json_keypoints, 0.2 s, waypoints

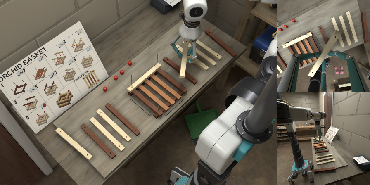R 387 -287 191, 0 0 -100, -81 -59 0, 26, tips 0 -17 198, 17 11 199, -18 11 200. Base. Camera -75 430 1264, 38 -36 -85, -70 -71 -1
{"arm": {"points": [386.5, -286.7, 310.6, 405.5, -273.6, 190.7, 368.6, -300.6, 190.6], "thumb": [0.0, -16.7, 198.2], "index": [17.2, 11.0, 199.4], "middle": [-17.7, 10.5, 199.8]}, "base": [0.0, 0.0, 0.000]}

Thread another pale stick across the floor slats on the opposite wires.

{"arm": {"points": [356.0, -226.7, 310.8, 370.9, -222.2, 190.8, 341.2, -231.1, 190.8], "thumb": [0.0, -2.2, 193.5], "index": [10.9, -1.7, 195.8], "middle": [-12.4, -1.8, 196.8]}}
